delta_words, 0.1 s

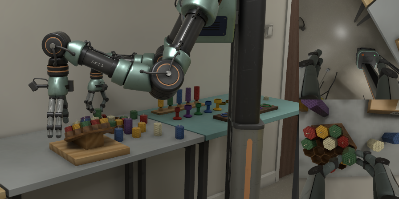R -242 506 2048, 0 100 -1, -75 0 -66, 29, tips 0 -23 145, 12 23 146, -12 23 146. L -257 360 1261, 0 100 0, 3 0 100, 126, tips 0 75 145, 12 -74 147, -12 -74 147. Base. Camera 608, 0 22 98, 100 -1 0

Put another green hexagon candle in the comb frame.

R left 3 down 6 away 2 tipaway 0 close 15t500511497i500491497m500492498 L right 0 tipaway 0 B500500500
